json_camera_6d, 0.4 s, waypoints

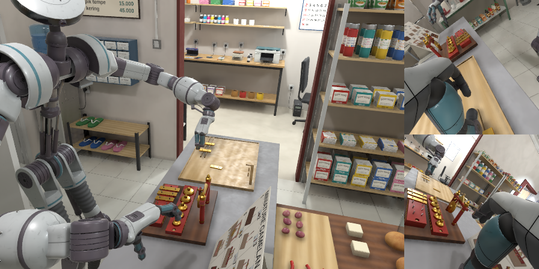R -130 293 866, 30 66 69, 60 -69 41, 119, tips 21 -14 152, 30 130 154, 6 130 154. L -10 69 1553, -5 93 37, 21 -35 91, 15, tips 24 -33 133, 26 -83 135, 9 -54 92. Base. Camera 1620, 4 -91 -41
{"right": {"position": [-0.130, 0.293, 0.866], "rotation": [-0.746, -0.289, 0.600, 0.596, -0.693, 0.407], "gripper": 0.119, "thumb": [0.021, -0.014, 0.152], "index": [0.030, 0.130, 0.154], "middle": [0.006, 0.130, 0.154]}, "left": {"position": [-0.010, 0.069, 1.553], "rotation": [-0.976, -0.122, 0.182, 0.214, -0.348, 0.913], "gripper": 0.015, "thumb": [0.024, -0.033, 0.133], "index": [0.026, -0.083, 0.135], "middle": [0.009, -0.054, 0.092]}, "base": [0.000, 0.000, 0.000]}

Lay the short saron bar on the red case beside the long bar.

{"right": {"position": [-0.130, 0.293, 0.866], "rotation": [-0.746, -0.289, 0.600, 0.596, -0.692, 0.408], "gripper": 0.119, "thumb": [0.021, -0.014, 0.152], "index": [0.030, 0.130, 0.154], "middle": [0.006, 0.130, 0.155]}, "left": {"position": [0.029, 0.036, 1.669], "rotation": [-0.973, -0.130, 0.189, 0.223, -0.352, 0.909], "gripper": 0.015, "thumb": [0.024, -0.033, 0.133], "index": [0.025, -0.083, 0.136], "middle": [0.008, -0.054, 0.092]}, "base": [0.000, 0.000, 0.000]}
